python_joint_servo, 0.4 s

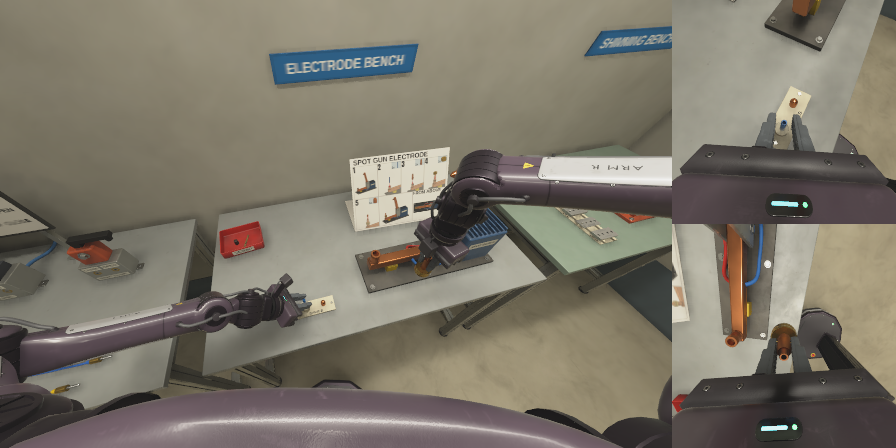R joints 117 47 -128 114 -67 8 -146, 438 -225 251, 1 -1 -100, -87 -49 0, 19. L joints 31 62 -82 113 -12 -20 -128, 392 108 75, 40 -51 -76, -78 -62 1, 22. Torso joints 937. Base. Head 2 50. Camera 133 2 764, 64 2 -77, 3 -100 0
right.servo_j([2.036, 0.822, -2.237, 1.992, -1.161, 0.147, -2.552])
right.gripper.move(0.019)
left.servo_j([0.536, 1.082, -1.424, 1.977, -0.202, -0.355, -2.229])
left.gripper.move(0.022)
torso.move(0.937)
base.move(0.000, 0.000, 0.000)
head.move(0.032, 0.871)

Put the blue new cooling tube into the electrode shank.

right.servo_j([2.038, 0.822, -2.236, 1.993, -1.163, 0.148, -2.552])
right.gripper.move(0.001)
left.servo_j([0.537, 1.082, -1.424, 1.977, -0.205, -0.355, -2.227])
left.gripper.move(0.002)
